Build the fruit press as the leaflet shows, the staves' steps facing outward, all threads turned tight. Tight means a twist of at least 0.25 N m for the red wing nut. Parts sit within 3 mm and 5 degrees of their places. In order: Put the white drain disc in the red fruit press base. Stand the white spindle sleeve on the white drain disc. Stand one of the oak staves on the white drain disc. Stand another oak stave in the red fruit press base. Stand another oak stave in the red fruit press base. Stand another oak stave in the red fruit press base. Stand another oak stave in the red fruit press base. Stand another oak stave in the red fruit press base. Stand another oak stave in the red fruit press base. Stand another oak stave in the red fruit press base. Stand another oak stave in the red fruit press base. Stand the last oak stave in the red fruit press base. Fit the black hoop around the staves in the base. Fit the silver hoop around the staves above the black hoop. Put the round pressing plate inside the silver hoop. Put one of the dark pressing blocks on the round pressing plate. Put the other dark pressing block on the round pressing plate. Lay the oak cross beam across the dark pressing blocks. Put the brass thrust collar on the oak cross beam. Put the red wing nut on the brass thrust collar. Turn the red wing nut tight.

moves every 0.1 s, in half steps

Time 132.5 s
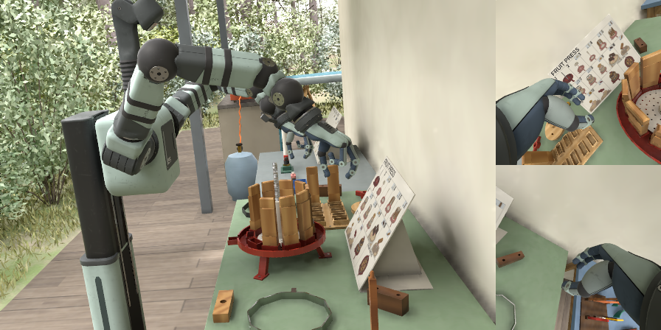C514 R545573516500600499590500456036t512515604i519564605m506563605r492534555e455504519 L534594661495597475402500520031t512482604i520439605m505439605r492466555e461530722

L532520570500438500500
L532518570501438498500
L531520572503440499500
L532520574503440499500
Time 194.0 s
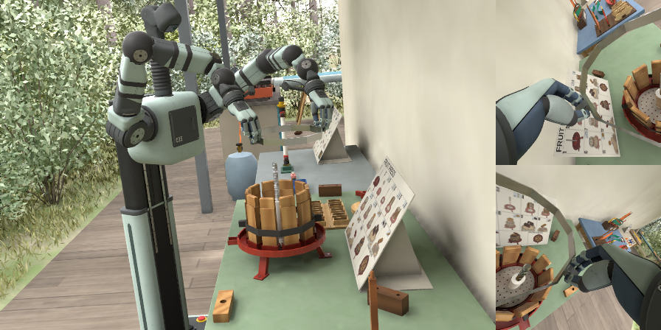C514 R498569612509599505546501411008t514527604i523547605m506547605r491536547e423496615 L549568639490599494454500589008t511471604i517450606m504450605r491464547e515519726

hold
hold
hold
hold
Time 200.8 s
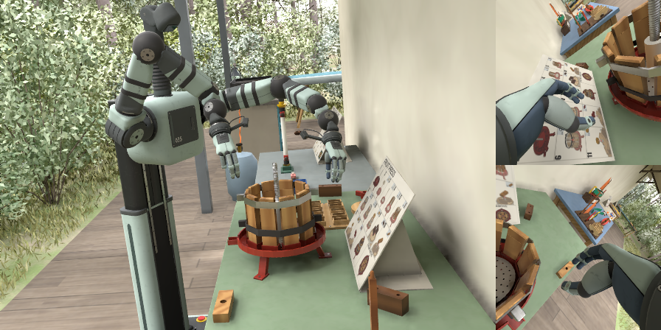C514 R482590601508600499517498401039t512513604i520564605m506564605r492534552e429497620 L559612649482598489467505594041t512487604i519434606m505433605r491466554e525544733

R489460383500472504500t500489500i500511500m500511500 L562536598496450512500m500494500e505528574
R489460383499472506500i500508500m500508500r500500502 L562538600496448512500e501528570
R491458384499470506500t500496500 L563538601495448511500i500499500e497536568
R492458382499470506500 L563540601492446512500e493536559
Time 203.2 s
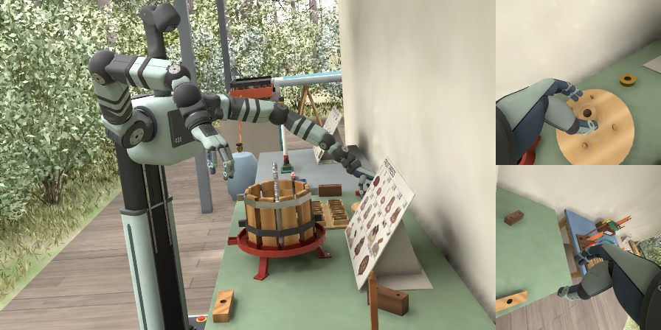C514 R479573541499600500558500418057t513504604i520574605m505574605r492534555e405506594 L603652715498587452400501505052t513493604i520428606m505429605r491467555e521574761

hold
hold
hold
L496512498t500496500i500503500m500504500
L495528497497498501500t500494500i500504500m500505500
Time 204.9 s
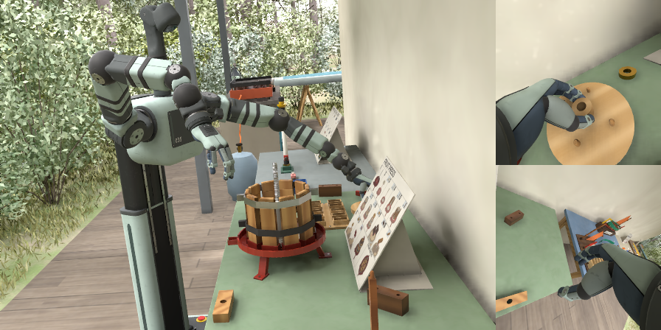C514 R478573541499600500558501418057t513504604i520574605m505574605r492534555e405506594 L602659714498587451400500504029t513482604i520442605m505440605r491466554e521579756

Lt501487498i499505499m500506499
Lt501486497i499506499m500507498r500500498
L497494501t501487497r500500498
L497476501r500500498
L497454501r500500498
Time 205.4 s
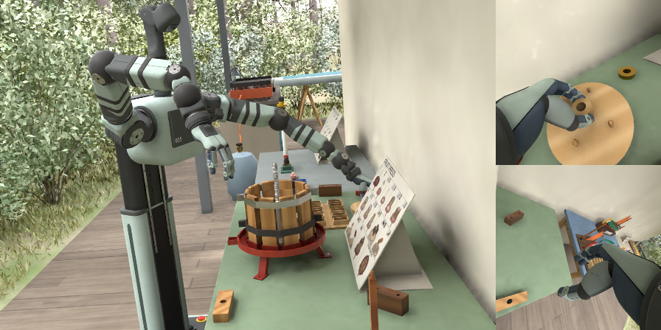C514 R479574541499600500558501418057t513504604i520574605m505574605r492534555e405506594 L602658714498587451400500504027t513481604i519443605m505440605r491466550e521578758

L495422497t501486496i500507498m500508497r500499498e501452538
L488396492t501484496m500509497r500499498e495438549
L475382478t501482495i499508498m500510497e494434548
L461386462r500499499
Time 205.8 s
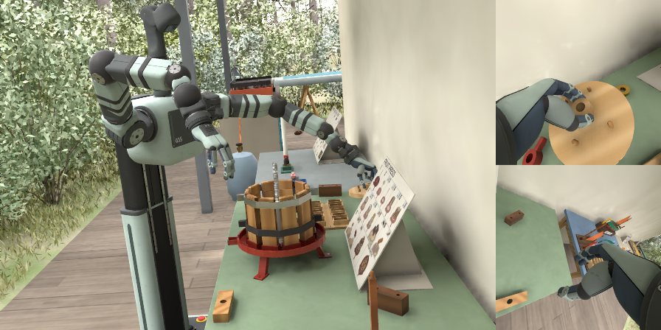C514 R479573541499600500558500418057t513504604i520574605m505574605r492534555e404506594 L601641713499587451400501504027t513481604i520443605m505440605r491466548e520565768

L444402443502500501500t502480495i499509498m500512497
L429420428t502481495r500499499
L421430420502502501500
L418434418
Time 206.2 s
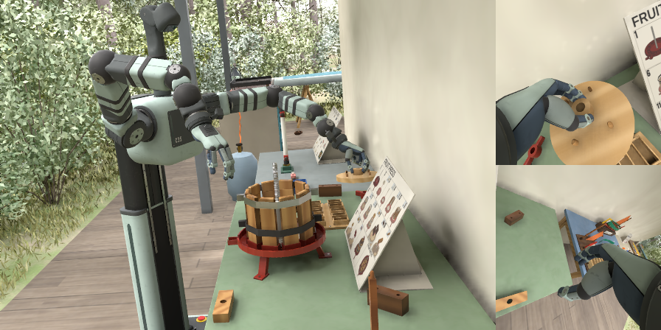C514 R479573541499600500558501418057t513504604i520574605m505574605r492534555e405506594 L586620698498588452400501504026t513481604i521444605m506440606r491464547e518556773

L418436418e511478479
L418436418502500501500e516474463
L420436419e521472450
L419436417e520462438
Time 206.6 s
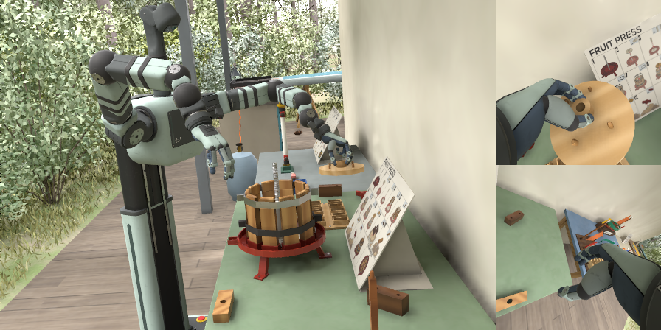C514 R479573541499600500558500418057t513504604i520574605m505574605r492534555e405506594 L568607680498588453400500504026t513481604i521444605m506440606r491464547e520550767

L418438418e520456425
L420436419503500499500e515452416
L420434419e510450404
L417436420e497436398
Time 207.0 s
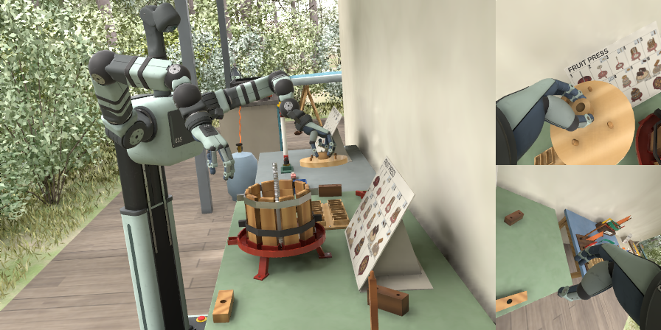C514 R478574541499600500558501418057t513504604i520574605m505574605r492534555e405506594 L551594662499589454400501504026t513481604i521444605m506440606r491464547e524540750

L417436420t503480495m499512495r500499500e478410397
L417436420502502501500e455392399
L419436421e437394403
L419436421e426408407
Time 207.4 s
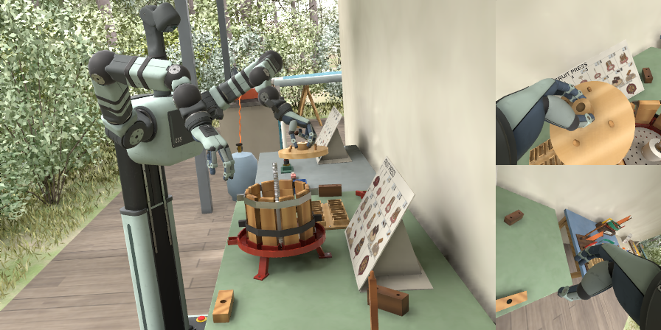C514 R478574541499600500558501418057t513504604i520574605m505574605r492534555e405506594 L533581644498589455400500505026t514481605i521444605m505441605r491463547e515518728

L420436424e426432411
L423442426500500500500e422448419
L430466434e431468427
L442492446500500500500
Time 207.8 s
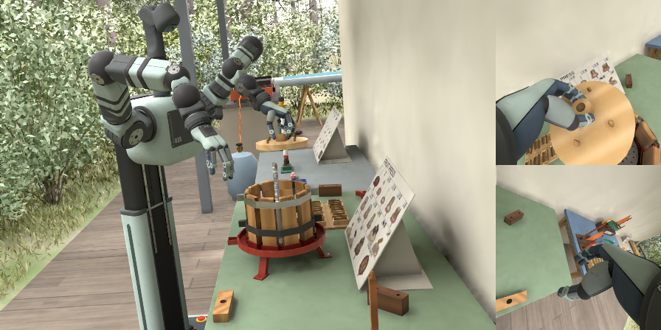C514 R478574541499600500558501418057t513504604i520574605m505574605r492534555e405506594 L517570628498590455400500505026t514481605i521444605m505441605r491463547e499506711

L462518468
L482536487
L494534499
L498520504
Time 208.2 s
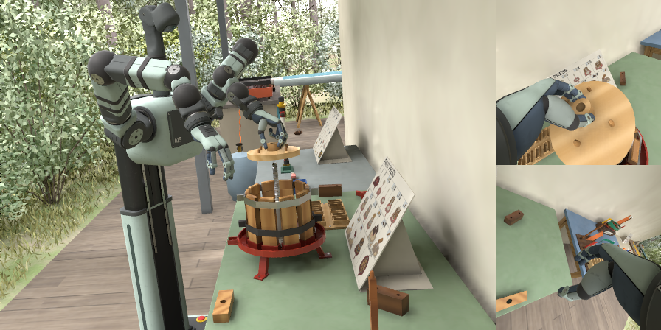C514 R478574541499600500558501418057t513504604i520574605m505574605r492534555e405506595 L512576623498590456400500504026t514481605i521444605m505441605r491463547e496508704

hold
L498500504t500480494
hold
hold
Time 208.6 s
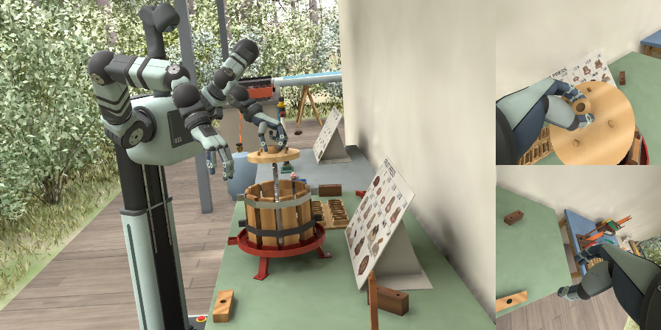C514 R478574541499600500558501418057t513504604i520574605m505574605r492534555e405506595 L512577623498590455400500505026t513481604i521444605m505441605r491463547e496509703

hold
hold
hold
L499498506
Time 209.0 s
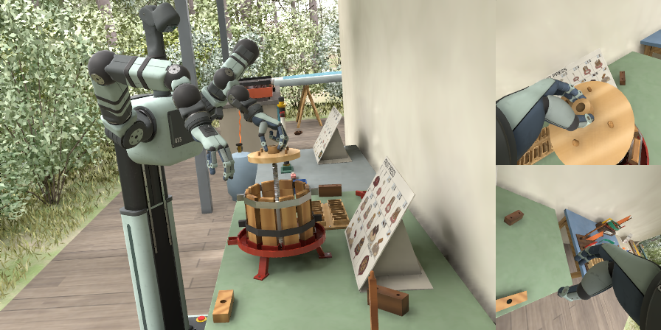C514 R478574541499600500558501418057t513504604i520574605m505574605r492534555e405506595 L512577623498590455400500505026t513481604i521444605m505441605r491463547e496509703

L501498507
hold
hold
hold
L496498503504496500500
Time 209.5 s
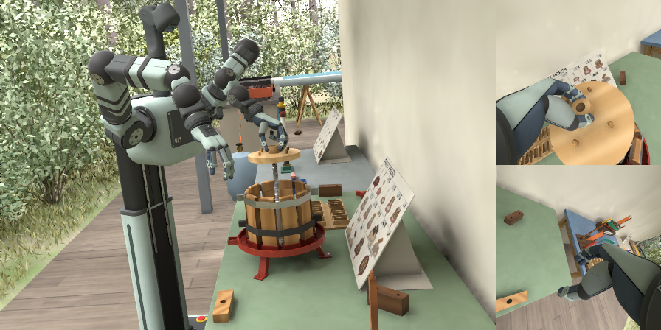C514 R478574541499600500558501418057t513504604i520574605m505574605r492534555e405506595 L512577623498590455400500505026t513481604i521444605m505441605r491463547e496509703

L497498501507492499500
L496498498507490499500
L496498498507490499500e475498474
L499498502504492500500
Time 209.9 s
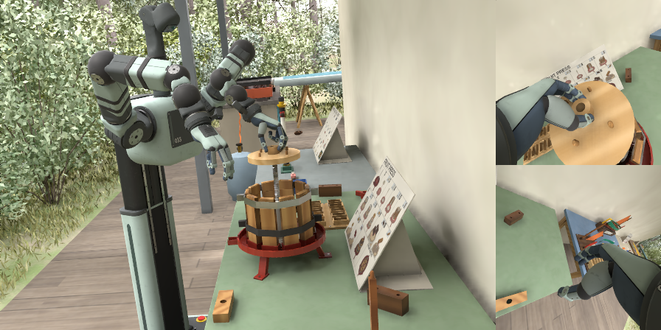C514 R478574541499600500558501418057t513504604i520574605m505574605r492534555e405506594 L512578622501592461400501498026t513481604i521444605m505441605r491463547e492508699

L499496502503496499500e482496491
Le486496493
hold
hold
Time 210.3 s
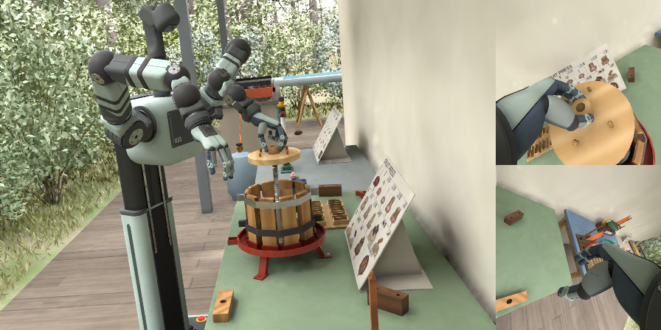C514 R478573541499600500558500418057t513504604i520574605m505574605r492534555e405506595 L512578622502592462400501496026t513481604i521444605m505441605r491463547e489507698

hold
hold
L498504504499500502500
L498510504496498503500
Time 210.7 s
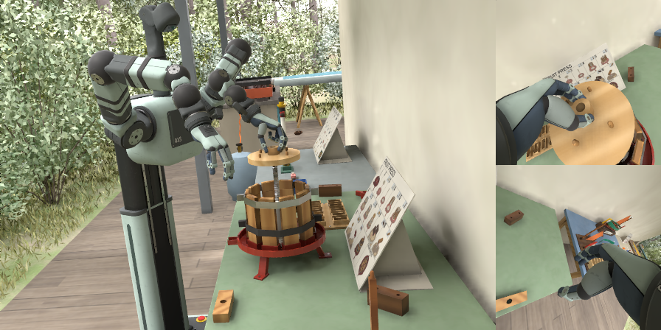C514 R478574541499600500558501418057t513504604i520574605m505574605r492534555e405506594 L512579622502592462400500496026t513481604i521444605m505441605r491463547e490507698

L500512504
L500510504
L498510504
L498510504
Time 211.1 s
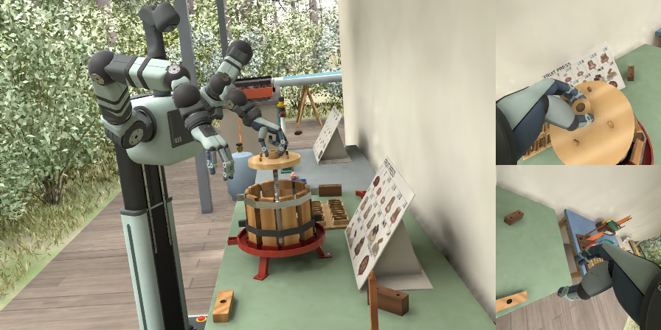C514 R478574541499600500558501418057t513504604i520574605m505574605r492534555e405506594 L512582622502592461400500495026t513481604i521444605m505441605r491463547e491509697

L498510504
L498508504
L498504504
hold
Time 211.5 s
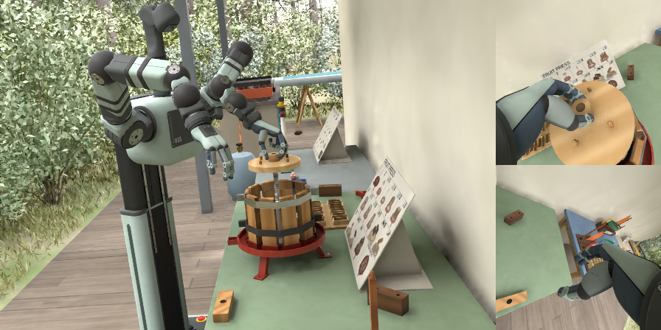C514 R478574541499600500558501418057t513504604i520574605m505574605r492534555e405506594 L512583622502592461400500495026t513481604i521444605m505441605r491463547e491510696

hold
Lt502480495i498508498m500513495
L500500504
L500516504
L500536504
